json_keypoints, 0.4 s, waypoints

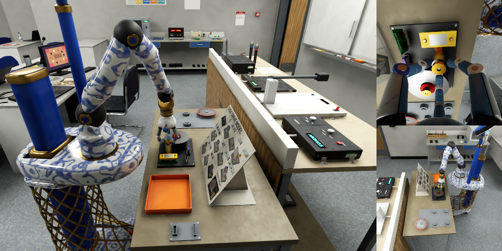R 311 210 905, 0 0 -100, -93 37 0, 36, tips 0 -26 147, 23 13 147, -22 13 146. Base. Camera 557 -731 1512, -13 87 -47, 99 15 0
{"arm": {"points": [310.4, 210.0, 1025.4, 337.1, 200.1, 905.5, 284.8, 220.7, 905.3], "thumb": [0.0, -26.2, 146.7], "index": [22.8, 13.3, 146.5], "middle": [-22.2, 13.0, 146.1]}, "base": [0.0, 0.0, 0.000]}

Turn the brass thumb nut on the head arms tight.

{"arm": {"points": [310.1, 209.9, 1025.3, 334.2, 226.1, 905.5, 287.3, 194.7, 905.1], "thumb": [0.0, -27.1, 147.0], "middle": [-22.5, 13.2, 146.2]}, "base": [-0.1, 0.0, 0.000]}
